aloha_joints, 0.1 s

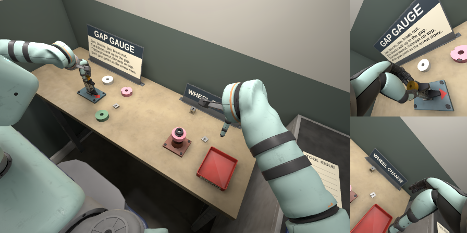R joints 80 90 -47 121 -129 94 -154, 485 -279 1094, 0 0 -100, 100 0 0, 81, tips 13 -10 103, 18 89 104, 3 90 105. L joints 45 90 -39 128 82 -99 119, 458 373 946, 0 1 -100, -83 -56 0, 17, tips 13 -25 104, 18 -55 105, 4 -55 105. Torso joints 221. Base. Camera 111 -298 1507, 55 30 -78, 56 -83 8
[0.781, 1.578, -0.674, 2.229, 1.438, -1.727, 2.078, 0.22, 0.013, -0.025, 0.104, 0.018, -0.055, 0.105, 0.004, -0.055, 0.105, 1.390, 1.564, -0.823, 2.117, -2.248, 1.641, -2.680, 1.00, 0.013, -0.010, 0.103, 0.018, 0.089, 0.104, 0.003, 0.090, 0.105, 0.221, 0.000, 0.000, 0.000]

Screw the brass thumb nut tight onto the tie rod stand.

[0.766, 1.604, -0.669, 2.194, 1.442, -1.705, 2.077, 0.04, 0.014, -0.039, 0.100, 0.017, -0.045, 0.102, 0.004, -0.050, 0.103, 1.390, 1.564, -0.823, 2.117, -2.248, 1.641, -2.680, 1.00, 0.013, -0.010, 0.103, 0.018, 0.089, 0.104, 0.003, 0.090, 0.105, 0.221, 0.000, 0.000, 0.000]
